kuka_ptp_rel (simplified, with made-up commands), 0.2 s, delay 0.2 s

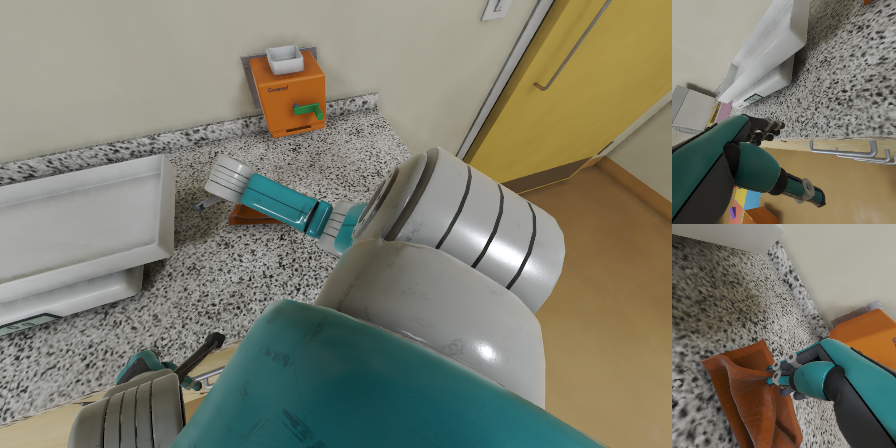R joints 19 25 -6 91 -3 -78 47, 386 -279 65, 4 -4 -100, 75 -66 6, 0, tips 10 27 83, 17 32 83, 5 33 85, -8 28 81, -18 30 72. L joints 10 11 -49 131 -15 -103 44, 254 19 100, 0 0 -100, -100 0 0, 63, tips 10 8 81, 14 -69 82, 3 -70 83, -8 -70 80, -19 -69 68. Torso joints 499. Camera 55 -65 477, 24 -49 -84, -90 -44 0

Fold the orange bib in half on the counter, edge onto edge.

R: PTP_REL {A1 5.14, A2 0.71, A3 -1.99, A4 -13.86, A5 6.50, A6 12.19, A7 -9.32}
L: PTP_REL {A1 -0.04, A2 0.04, A3 -0.01, A4 0.08, A5 -0.02, A6 -0.01, A7 0.01}
